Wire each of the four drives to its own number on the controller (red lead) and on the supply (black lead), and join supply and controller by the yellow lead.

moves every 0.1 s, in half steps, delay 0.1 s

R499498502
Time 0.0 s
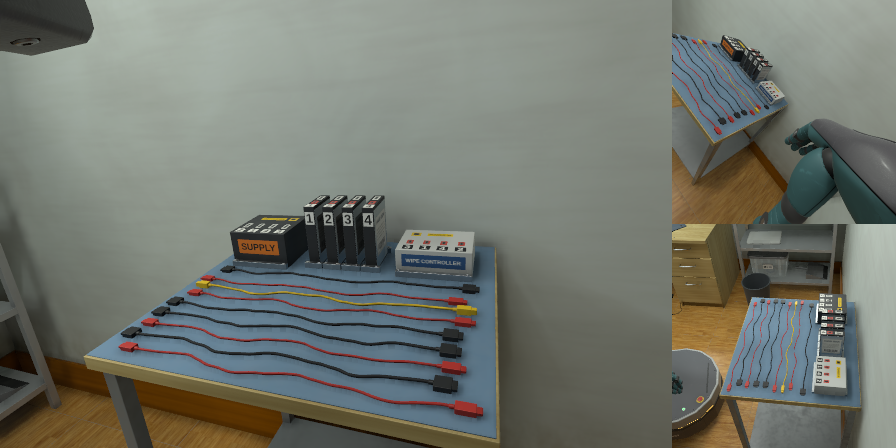C518 R572526303500600500509500600093t515490622i521603619m504605623r487605619l472601598e548479273

R511496515501506494500
R528494536503514484500
R538492549503520477500
R540488550505522474500
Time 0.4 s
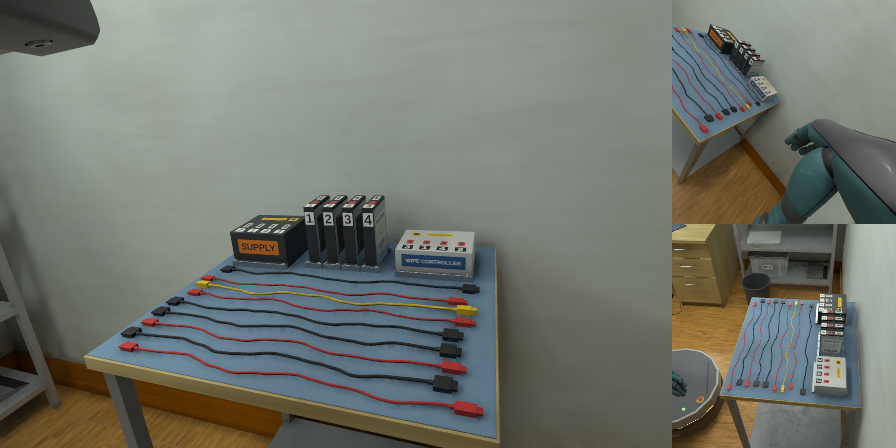C518 R577525308508600501516498599093t515490622i521603619m504605623r487605619l472602598e548479275

R522488561505518478500
R492490579503514488500
R467496588501508498500
R448502591500504504500
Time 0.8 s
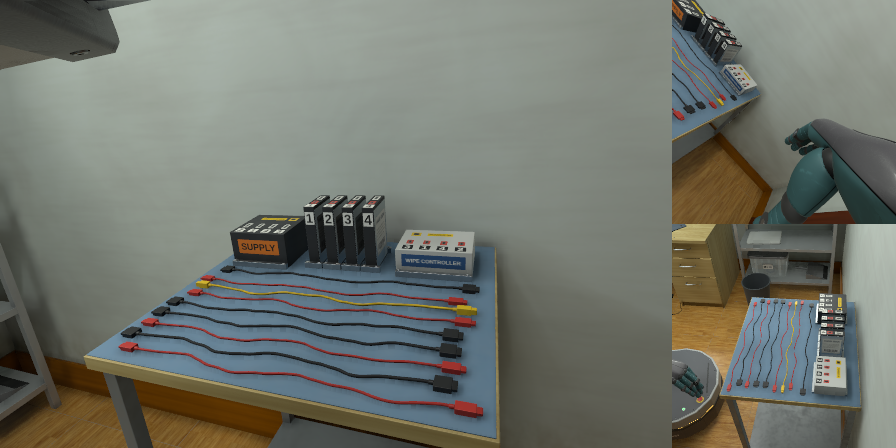C518 R579523323519598502528493596093t515490622i521603619m504605623r487605619l472602598e542479287

R439504587499502508500
R434504583497502507500
R433504580497502507500
R432504578497500507500
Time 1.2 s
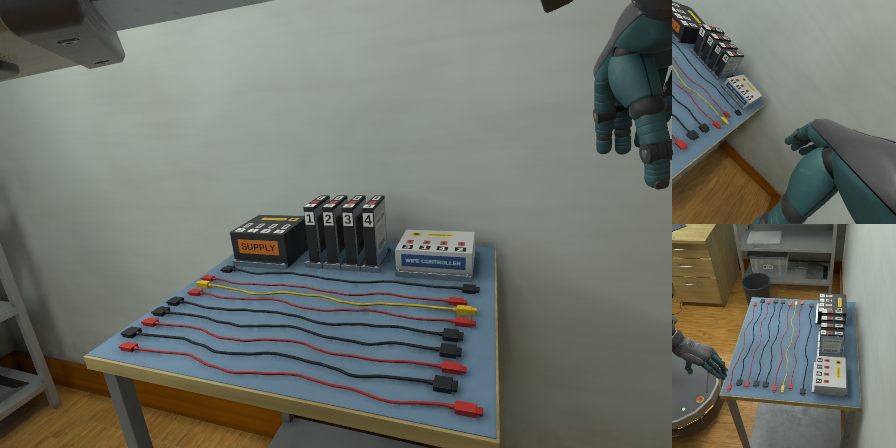C518 R566524341514599499530496595093t515490622i521603619m504605623r487605619l472602598e532479303

R431504575497500507500
R430504572497502507500
R429504570497502507500
R428504567498502506500
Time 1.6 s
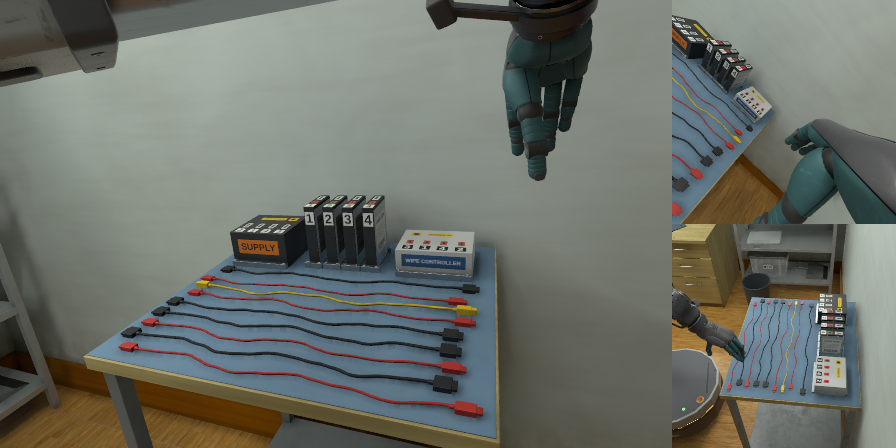C518 R550525357509600497531500595093t515490622i521603619m504605623r487605619l472602598e521478318

R426504566498504506500
R425504564498504506500
R425504559498502506500
R424504557498502506500
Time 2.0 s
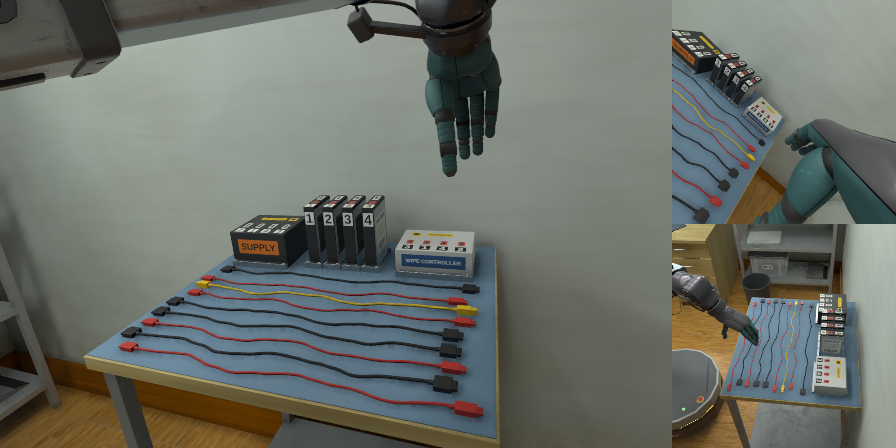C518 R534526371505600494534504594093t515490622i521603619m504605623r487605619l472602598e507479331

R423502554498502506500
R422502551498502504500
R420502549498504504500
R419502546498504504500
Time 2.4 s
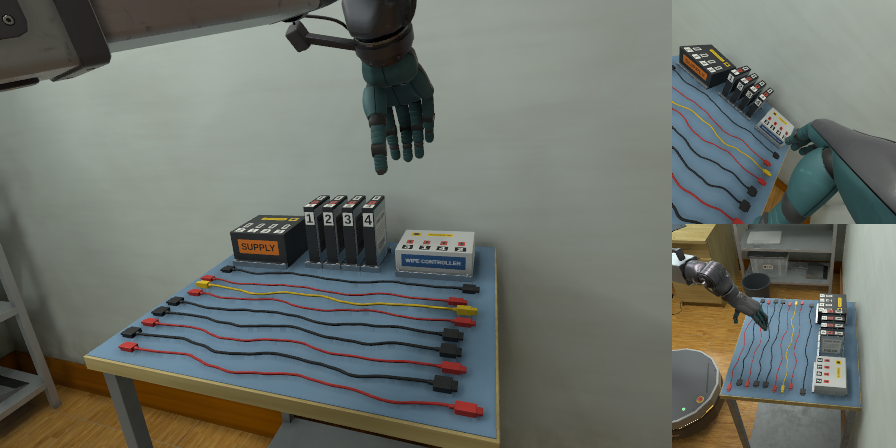C518 R516527382501600492535507593093t515490622i521603619m504605623r487605619l472602598e493479341

R420502544498502504500
R419502542498502504500
R421502538498504504500
R420500535
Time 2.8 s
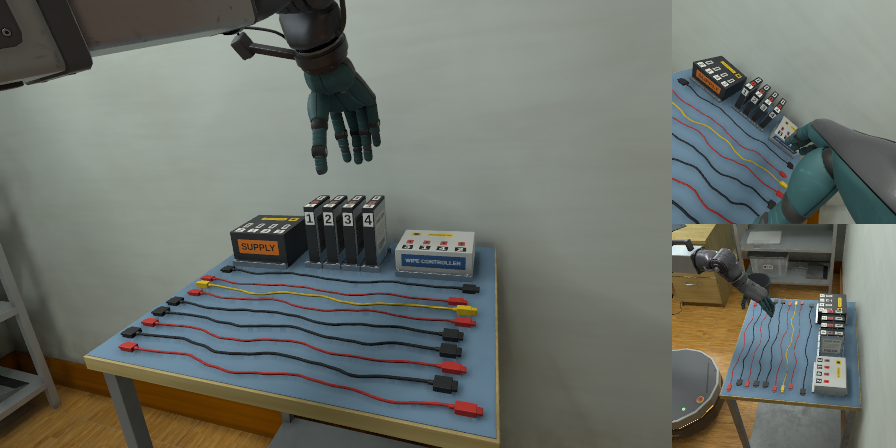C518 R498527391499600491538509592093t515490622i521603619m504605623r487605619l472602598e478479349

R420500533501504503500
R419500533501504503500
R418500528499504502500
R419500526499504502500
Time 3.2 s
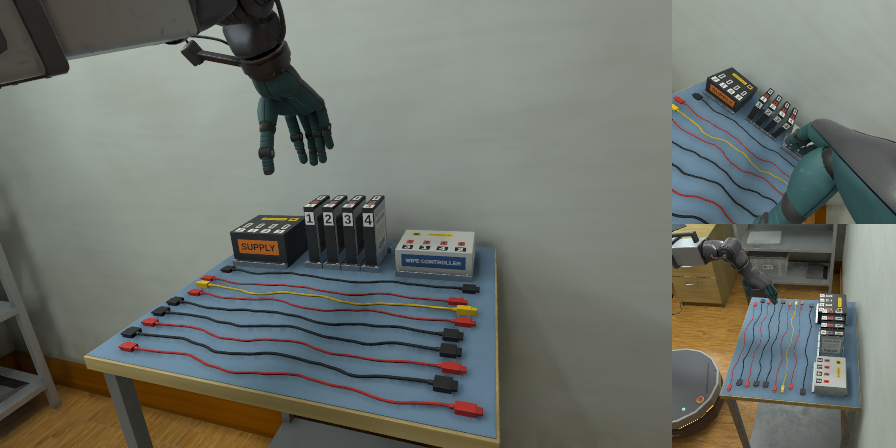C518 R480527398497600491540509591093t515490622i521603619m504605623r487605619l472602598e463479354

R430502522
R448502515502502501500
R468500508
hold
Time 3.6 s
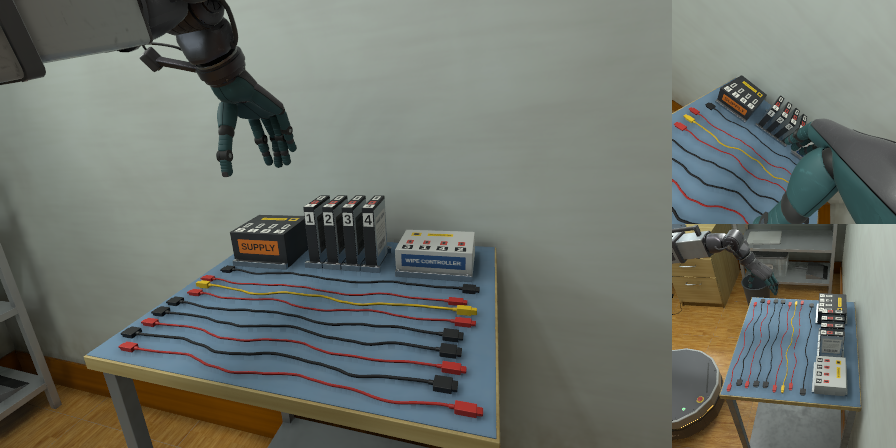C518 R466527402497600492543509590093t515490622i521603619m504605623r487605619l472602598e448479357

hold
hold
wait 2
R501502503
hold
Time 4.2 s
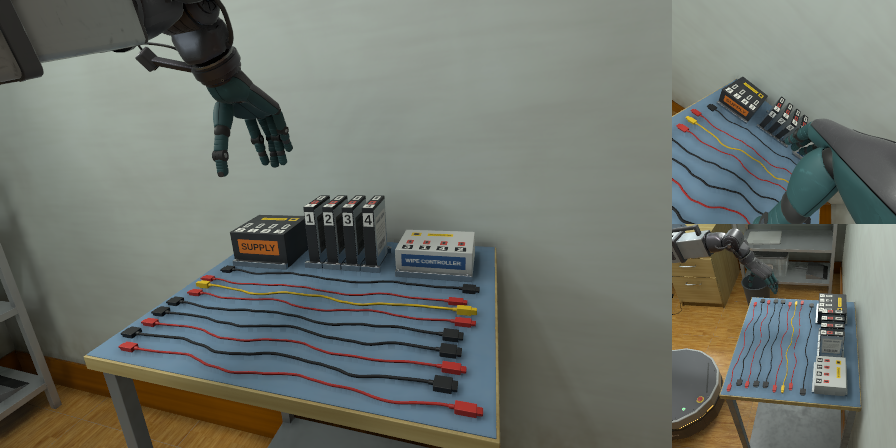C518 R466527402497600492542509590093t515490622i521603619m504605623r487605619l472602598e448479358

R501500503
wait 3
Ri499500500m500493501r500498501
Ri497500500m500469498r500479503l500492504
Ri495500500m501450485r500454495l502470507
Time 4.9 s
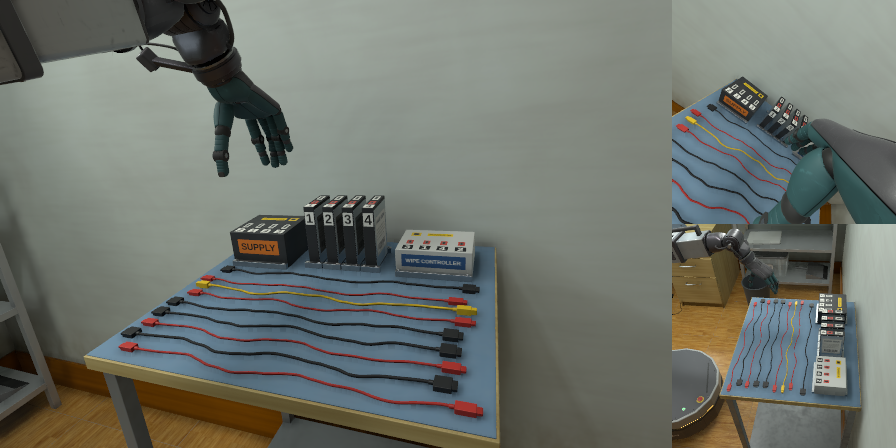C518 R466527402496600492542509590093t515490622i521603619m504601624r487604620l472601599e449479358

Rm502446472r503436471l507443493
Ri497500500m502463471r504450461l509442472
Rl508463470
Rr501492485l504486477
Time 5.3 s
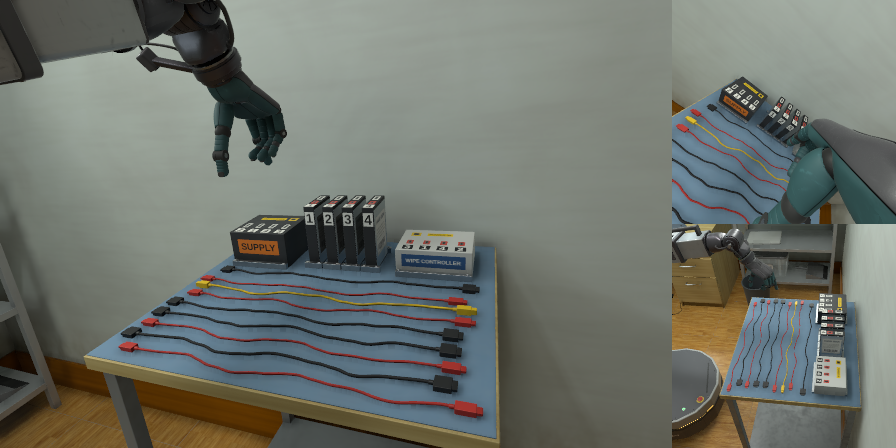C518 R466527402496600492542509590067t515490622i516603619m506541596r490537592l479539588e449479358

Rm500496493r500498496
Rr500498493l501499495 B501499499
B508496493
B521491482
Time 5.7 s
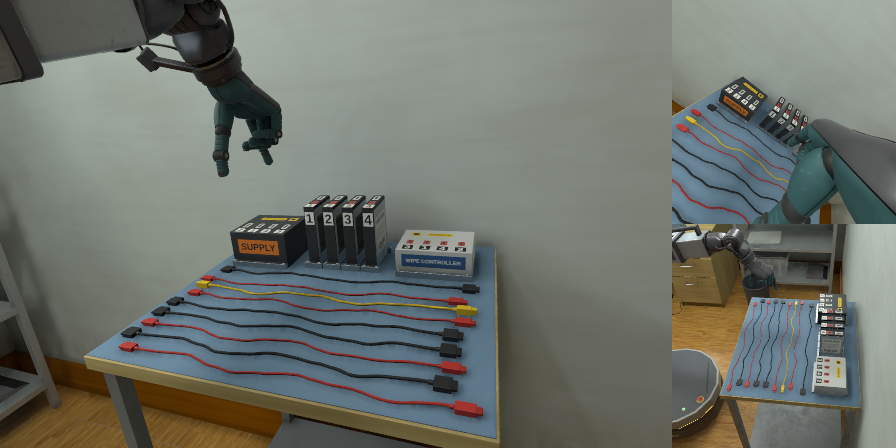C518 R467527402497600492543509590064t515490622i515603619m506536588r491532581l481533572e450479359

B534485470
B544480461
R505502504499500502500 B550476455
Rl501500500 B551475454
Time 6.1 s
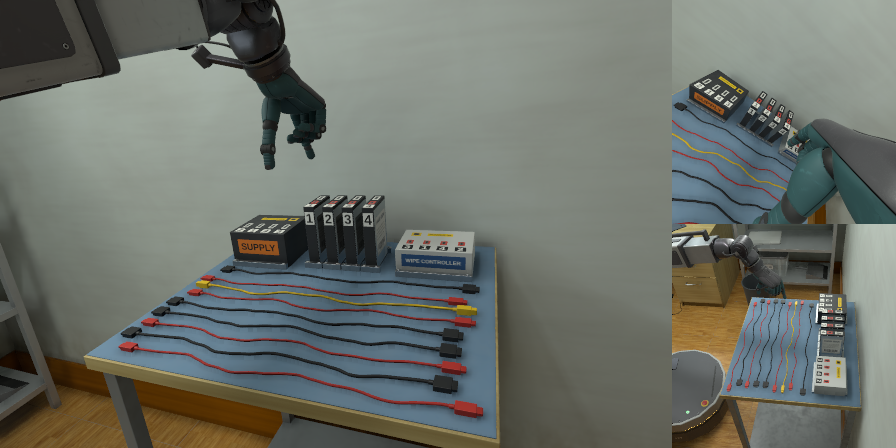C518 R487527409496600492550509586064t515490622i515603619m506536587r491532579l481533571e466479367

B550476455
B544480460
B535484468
B522490480
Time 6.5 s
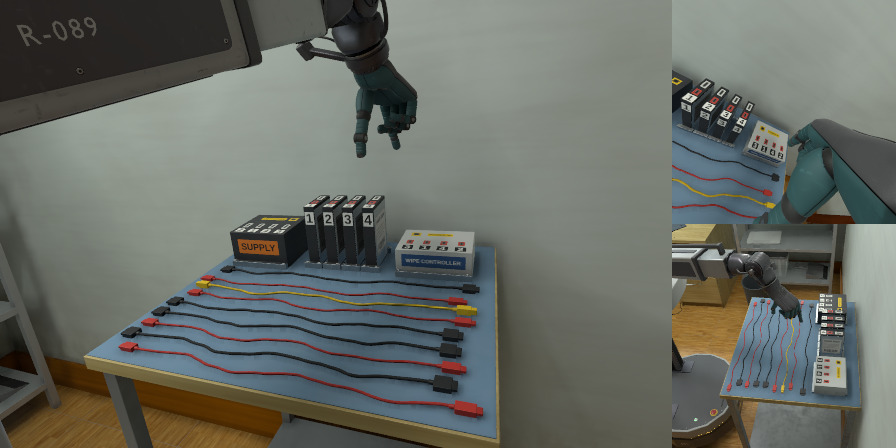C518 R526527417494600493562510578064t515490622i515603619m506536587r491532579l482532570e500479377

B510496491
hold
hold
hold
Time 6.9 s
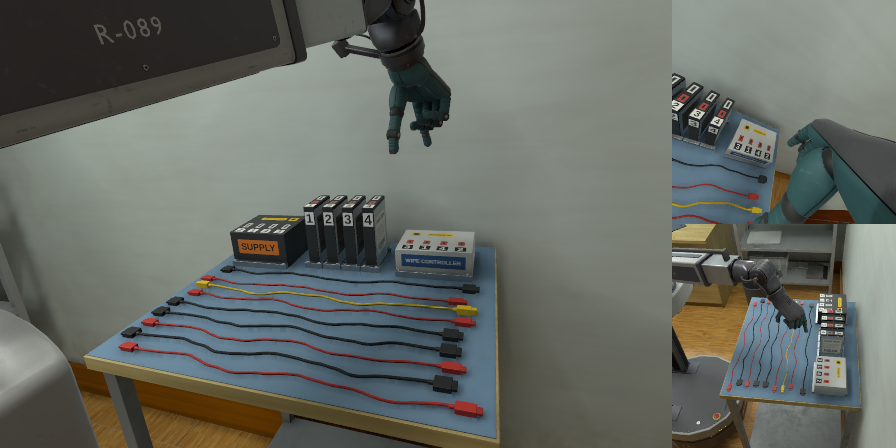C518 R532527417494600493564509576064t515490622i515603619m506536587r491532579l482532570e504479378

hold
R468496519495496491500t500502500i500499500
R431490534489490485500t500505500i500496501
R408486543485488478500t500509500i500493502
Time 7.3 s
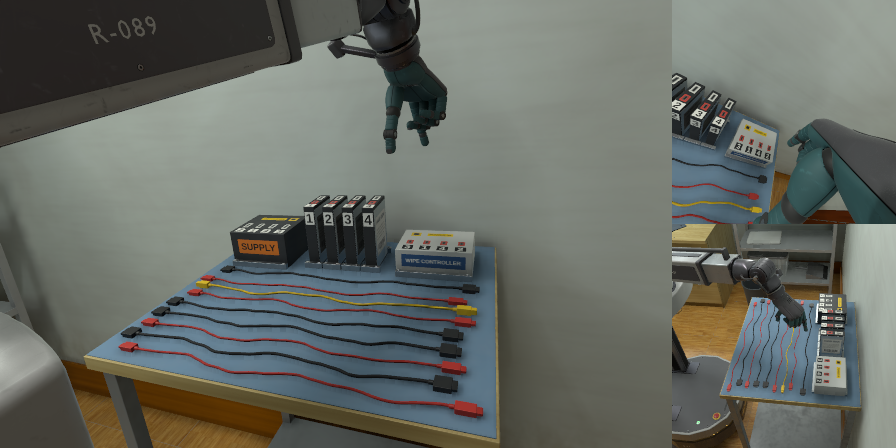C518 R529527418497600492563509577064t515490622i515603619m506536587r491532579l482532570e500479380

R401488549484488476500t500510500i500491503
R398500550484488476500t500511500
R401512549485488478500t500511500i500494501
R401526549487488479500t500511500i500494501
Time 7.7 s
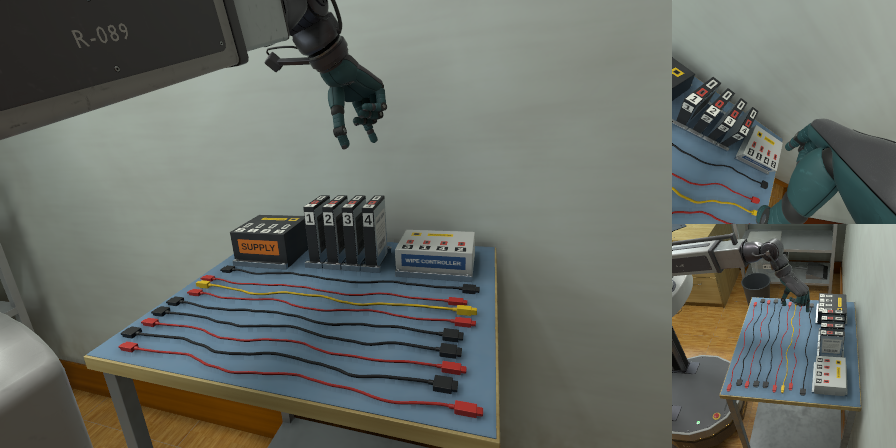C518 R508525428515597481557507582048t515501622i516594621m506536587r491532579l482532570e477478391

R406540547488488482500t500509500i500492501
R411550545489490485500t500507500i499492501
R414558544490492487500t500505500i499491501
R417562541490492487500t500504500i500491501
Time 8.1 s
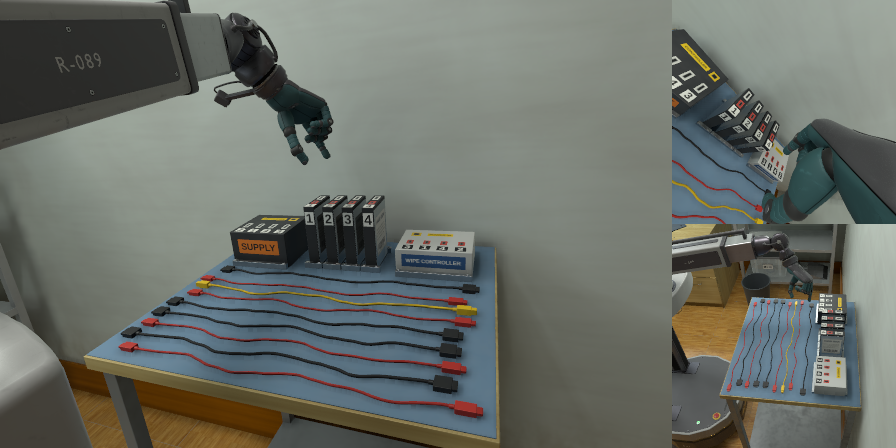C518 R487532438532591474551507586032t515513622i515585623m506536587r491532579l482532570e454486401

R420564540490492487500t500504500i500491500
R420566540491492485500t500504500i500492500
R419566542491492485500t500506500
R419566542492492488500t500499499i500492499m500500499
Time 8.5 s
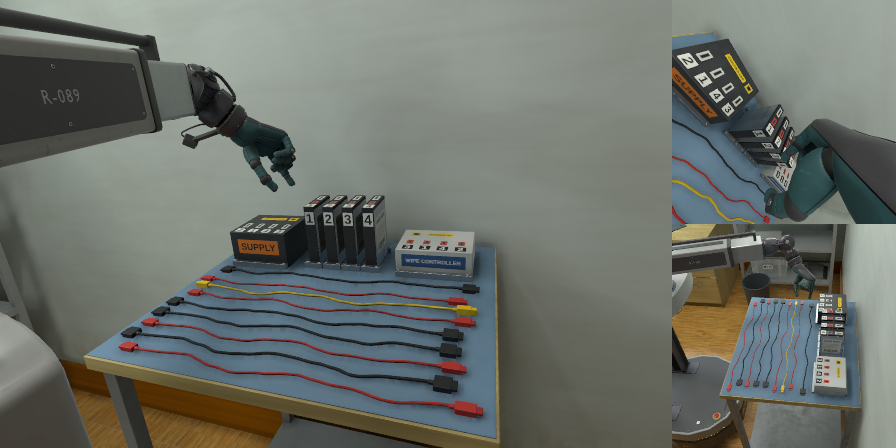C518 R466548447545584469546508588020t515519622i515574623m506536587r491532579l482532570e430504414

R422564540492492488500t502516495i503476495m500499497r500499496l501499498
R420566540490490487500t500497500i500499500m500501500r500499499l500500501
R420568540490490487500t499499501i499507501m500501501l500500501
R423568537490492487500t499498501i499509501m500501501r500500501
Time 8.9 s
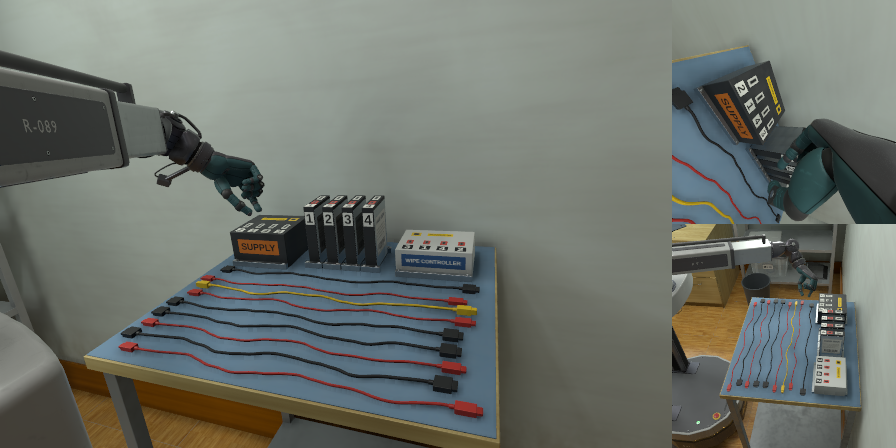C518 R448563456556576466541509591009t516525621i516562622m506536586r491531577l482532570e412519423

R426570536491492485500t500501500i500505500
R430576531489492485500t500502500i500502500
R436576527489490485500
R450564520492492488500
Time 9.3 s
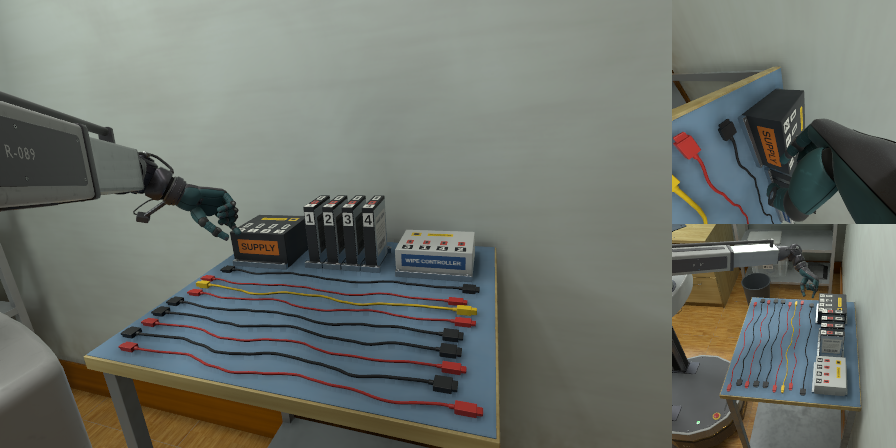C518 R432579464567565465537512592014t515524621i515570623m506537587r491531578l481532570e394536432

R467548512495494491500
R484526506497496497500
hold
R502500501
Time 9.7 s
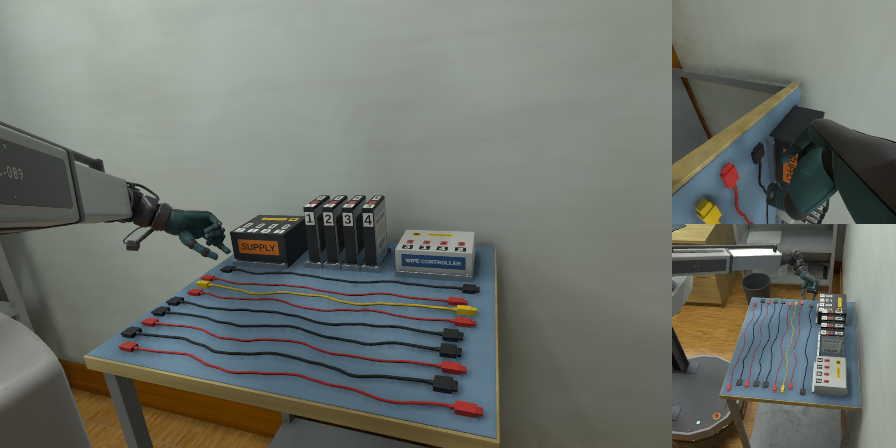C518 R426587466572560465534513593014t515524622i515571623m506537587r491531578l481532570e389544434

hold
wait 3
R503498499
hold
hold
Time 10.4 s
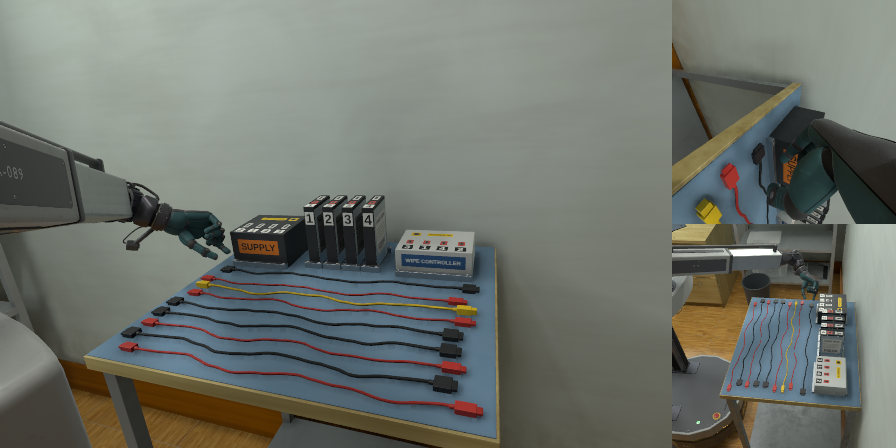C518 R426587466572560465534513593014t515524622i515571623m506537587r491531578l481532570e389543434

hold
R521514492498502499500
R538530483498504499500
R530536487500504500500
R513532495
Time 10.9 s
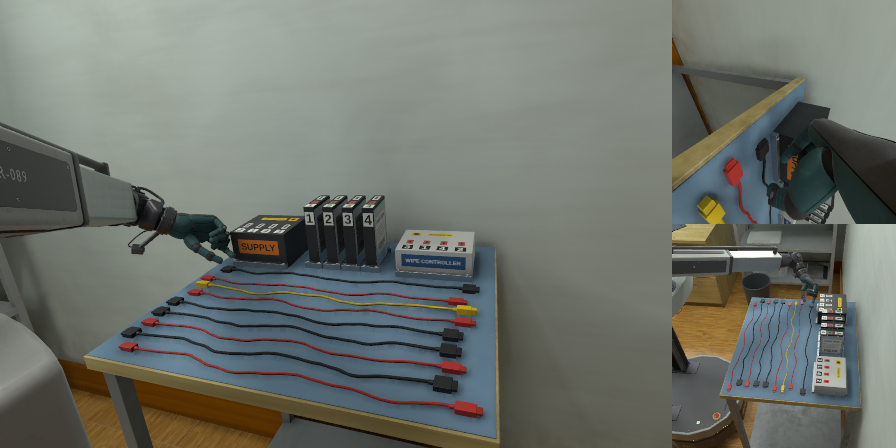C518 R430590464572559464535514593014t515524622i515571623m506537587r491531578l481532570e392546433

R506526501
R503518499
R497508497
R492500492
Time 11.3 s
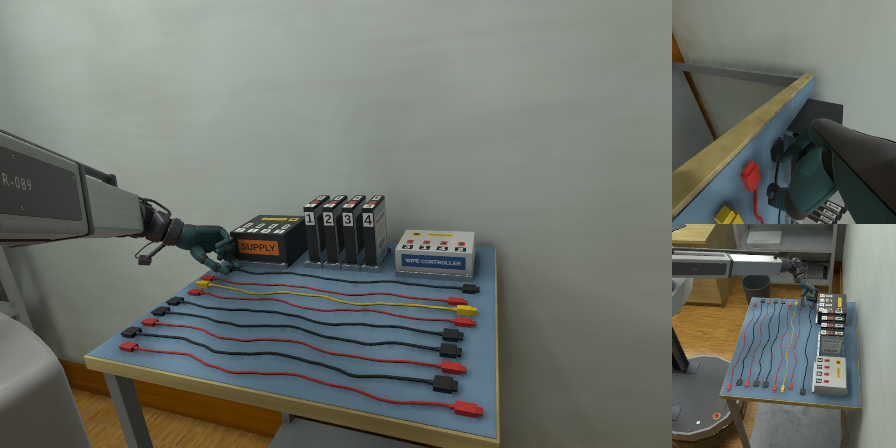C518 R431596463572559463536513592014t515524622i515571623m506537587r491531578l481532570e393551432

R491500490
R491498490
R494482498
R495466507502502501500
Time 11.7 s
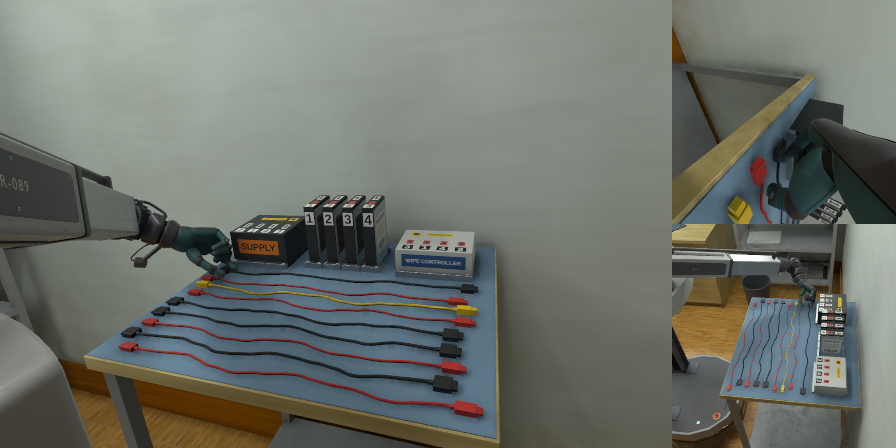C518 R429596461572559463536513592015t515524622i515571623m506537587r491531578l481532570e392551430

R479466519510502498500
R461474529516500494500
R459480530516500494500
R466486524513500495500
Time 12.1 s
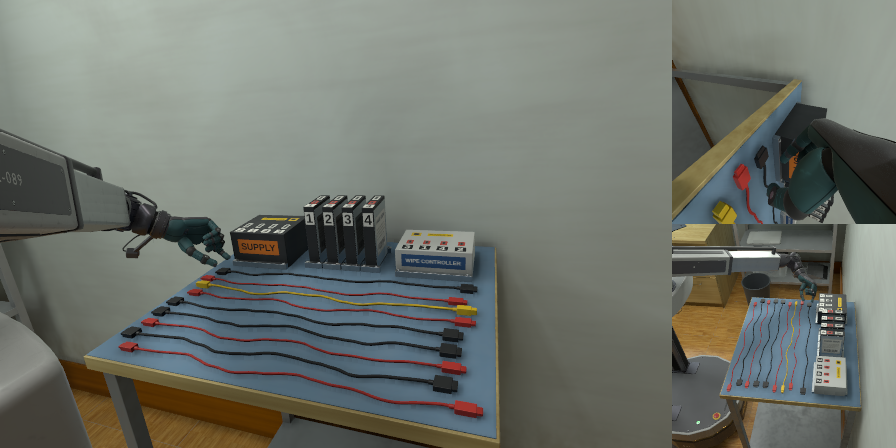C518 R423589466573560468537505593014t515524622i515571623m506537587r491531578l481532570e384547433

R481494514508500497500
hold
hold
hold
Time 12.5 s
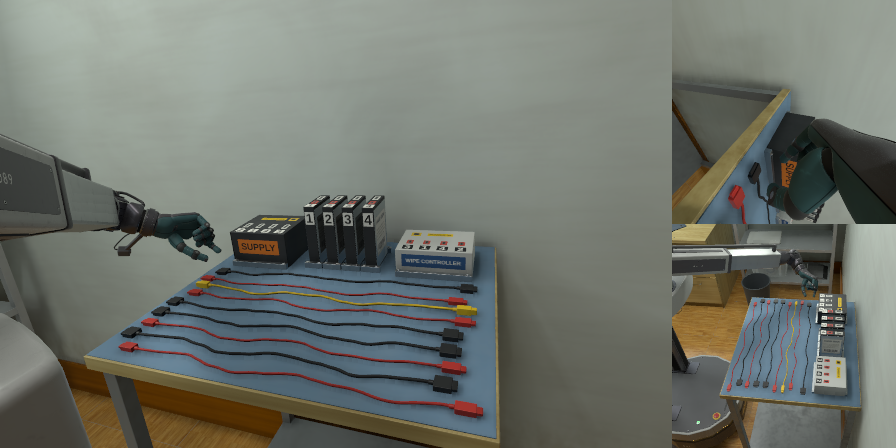C518 R419588468574560471537499593014t515524622i515571623m506537587r491531578l481532570e381547433

hold
R508504497500490500500
R515510491500480500500
R518512488500476500500
R518512488500476500500
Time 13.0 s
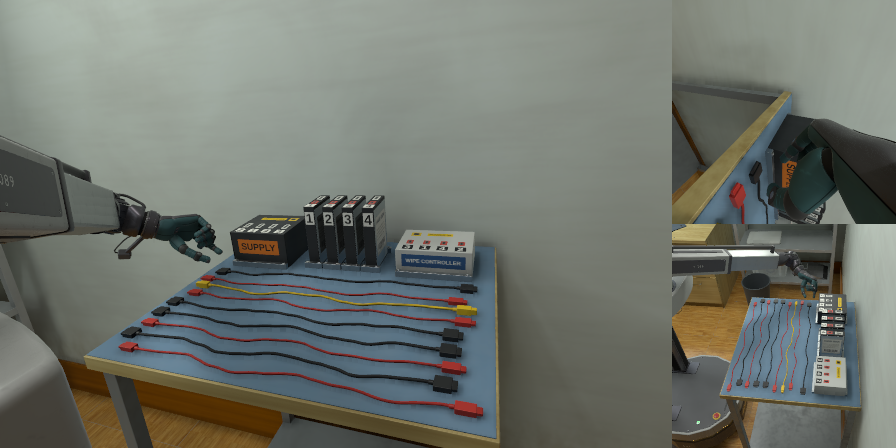C518 R421589467577560478528500596014t515524622i515571623m506537587r491531578l481532570e385548427

R520512489500478500500
R519512491500478500500
R519512491500476500500
R518514488500478500500
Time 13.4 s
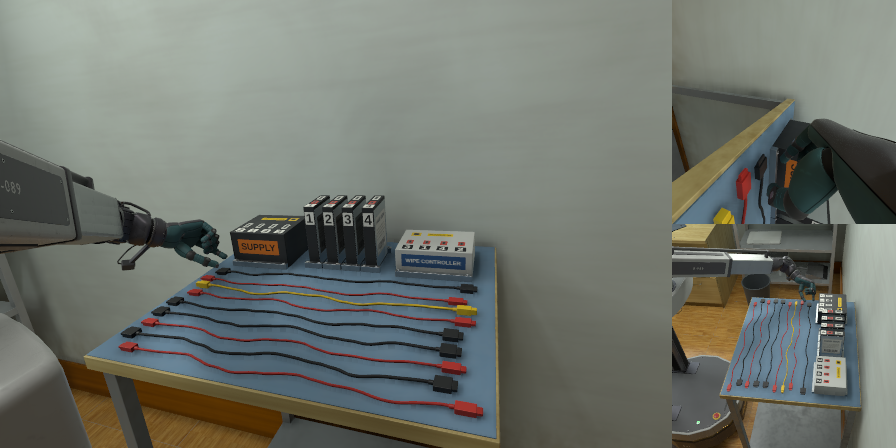C518 R424591466579560490513500599014t515524622i515571623m506537587r491531578l481532570e390550420

R512520492500484500500
R505526498501488503500
R490522502
R481510505
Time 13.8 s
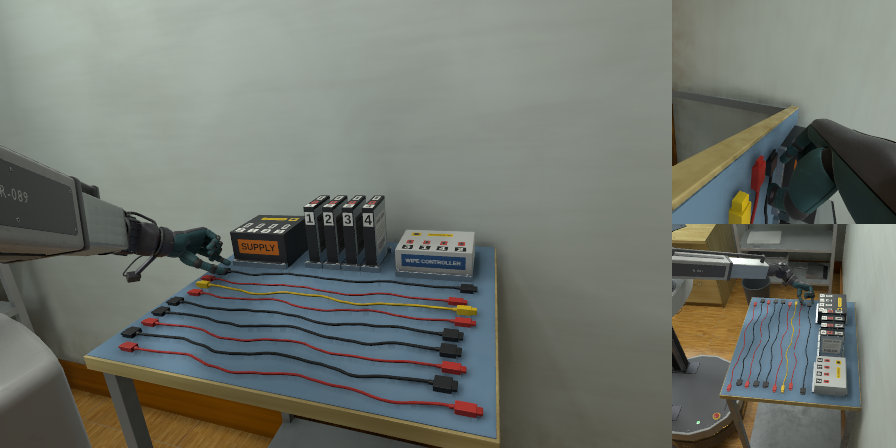C518 R427596465580560501499500600014t515524622i515571623m506537587r491531578l481532570e395553414

R485504504500500500500
hold
hold
hold
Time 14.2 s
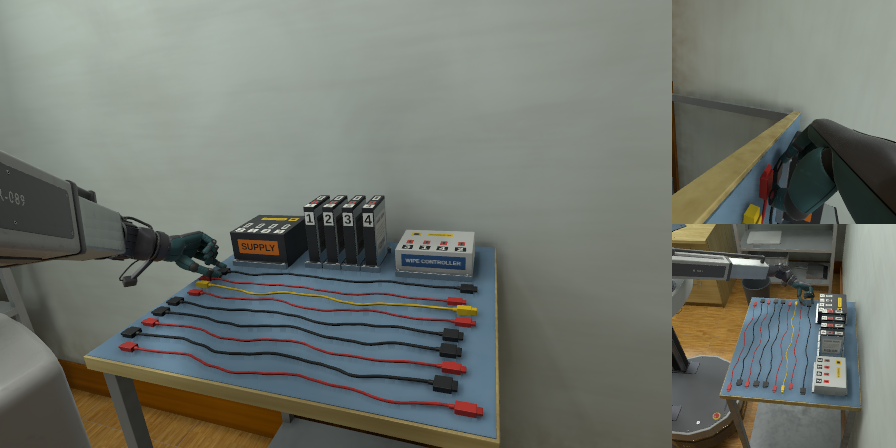C518 R424597465580560501499499600014t514524622i515571623m506537587r491531578l481532570e393555414

R502502501
hold
R502502501
Rt502500501
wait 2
R502502501499500502500t502503500i500498500
